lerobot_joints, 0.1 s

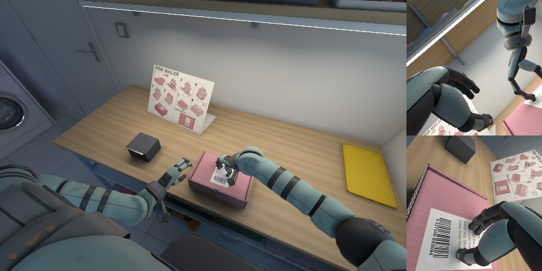R joints 55 7 -68 68 62 -54 22, 440 134 891, 1 0 -100, 47 88 0, 35, tips 13 16 105, 18 63 105, 3 63 105. L joints 1 69 -63 126 82 69 -77, 332 243 972, 77 -16 -61, -60 12 -79, 38, tips 12 -14 104, 18 -65 105, 3 -65 105. Torso joints 371. Base. Head 27 46. Camera 74 38 1502, 61 32 -73, 45 -89 -1
{"right_j1.pos": 55.2, "right_j2.pos": 7.4, "right_j3.pos": -67.6, "right_j4.pos": 68.1, "right_j5.pos": 61.9, "right_j6.pos": -53.8, "right_j7.pos": 21.6, "right_grip.pos": 43, "right_thumb_x.pos": 12.7, "right_thumb_y.pos": 15.6, "right_thumb_z.pos": 104.5, "right_index_x.pos": 17.9, "right_index_y.pos": 62.8, "right_index_z.pos": 105.0, "right_middle_x.pos": 3.4, "right_middle_y.pos": 63.3, "right_middle_z.pos": 104.6, "left_j1.pos": 0.6, "left_j2.pos": 68.5, "left_j3.pos": -62.8, "left_j4.pos": 126.3, "left_j5.pos": 81.8, "left_j6.pos": 68.6, "left_j7.pos": -77.1, "left_grip.pos": 48, "left_thumb_x.pos": 12.4, "left_thumb_y.pos": -14.0, "left_thumb_z.pos": 104.2, "left_index_x.pos": 17.8, "left_index_y.pos": -65.0, "left_index_z.pos": 105.0, "left_middle_x.pos": 3.3, "left_middle_y.pos": -64.9, "left_middle_z.pos": 104.9, "t1.pos": 370.8, "forward.pos": 0.0, "left.pos": 0.0, "turn_left.pos": 0.0, "pan.pos": 26.9, "tilt.pos": 45.6}

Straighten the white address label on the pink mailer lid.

{"right_j1.pos": 55.0, "right_j2.pos": 6.9, "right_j3.pos": -67.8, "right_j4.pos": 66.9, "right_j5.pos": 62.2, "right_j6.pos": -53.1, "right_j7.pos": 20.7, "right_grip.pos": 44, "right_thumb_x.pos": 13.0, "right_thumb_y.pos": 15.8, "right_thumb_z.pos": 104.6, "right_index_x.pos": 17.9, "right_index_y.pos": 63.3, "right_index_z.pos": 105.1, "right_middle_x.pos": 3.4, "right_middle_y.pos": 62.9, "right_middle_z.pos": 104.9, "left_j1.pos": 3.4, "left_j2.pos": 82.8, "left_j3.pos": -63.1, "left_j4.pos": 128.2, "left_j5.pos": 85.6, "left_j6.pos": 60.9, "left_j7.pos": -62.5, "left_grip.pos": 58, "left_thumb_x.pos": 12.4, "left_thumb_y.pos": -9.6, "left_thumb_z.pos": 104.2, "left_index_x.pos": 17.8, "left_index_y.pos": -68.4, "left_index_z.pos": 105.0, "left_middle_x.pos": 3.3, "left_middle_y.pos": -68.8, "left_middle_z.pos": 104.9, "t1.pos": 370.7, "forward.pos": 0.0, "left.pos": 0.0, "turn_left.pos": 0.0, "pan.pos": 26.9, "tilt.pos": 45.6}
